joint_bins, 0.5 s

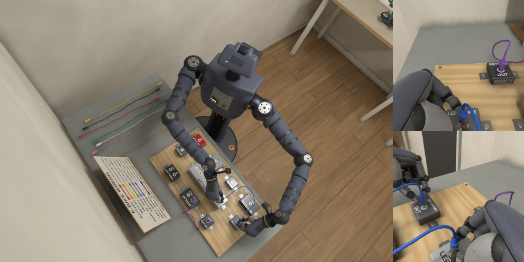R joints 82 -9 -93 68 56 -39 83, 534 301 79, -16 55 -82, 94 35 5, 0, tips 14 39 123, 17 60 127, 6 45 63, -10 42 56, -20 38 54. L joints 68 73 -75 71 128 -51 -13, 581 442 71, -3 -56 -83, -100 7 -1, 0, tips 14 -36 124, 16 -57 126, 7 -45 63, -10 -42 56, -20 -38 54. Torso joints 642. Base. Camera 934 200 1448, -42 -15 -89, -55 83 12

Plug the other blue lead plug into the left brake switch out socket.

126 127 127 125 127 130 127 1 128 128 128 128 128 128 128 128 128 128 128 128 128 128 128 125 127 128 126 130 129 125 0 128 128 128 128 128 128 128 128 128 128 128 128 128 128 128 128 128 128 128
